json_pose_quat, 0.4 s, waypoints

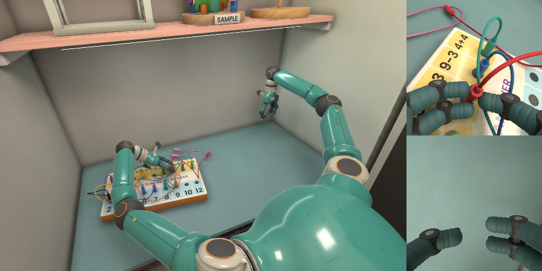R 601 -455 174, -1 1 -100, 13 -99 -1, 23, tips 0 -21 129, 12 19 131, -12 19 131. L 644 101 69, -18 -74 -65, -97 2 25, 5, tips 0 12 129, 12 -13 131, -12 -7 130. Base. Camera -77 373 716, 72 -44 -54, -55 -84 -4
{"right": {"position": [0.601, -0.455, 0.174], "rotation": [0.003, -0.998, -0.067, 0.003], "gripper": 0.023, "thumb": [0.000, -0.021, 0.129], "index": [0.012, 0.019, 0.131], "middle": [-0.012, 0.019, 0.131]}, "left": {"position": [0.644, 0.101, 0.069], "rotation": [0.368, 0.670, -0.614, 0.199], "gripper": 0.005, "thumb": [0.000, 0.012, 0.129], "index": [0.012, -0.013, 0.131], "middle": [-0.012, -0.007, 0.130]}, "base": [0.000, 0.000, 0.000]}

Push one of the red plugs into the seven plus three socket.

{"left": {"position": [0.644, 0.102, 0.062], "rotation": [0.324, 0.686, -0.628, 0.175], "gripper": 0.000, "thumb": [0.000, 0.004, 0.125], "index": [0.012, -0.005, 0.127], "middle": [-0.012, -0.002, 0.128]}}
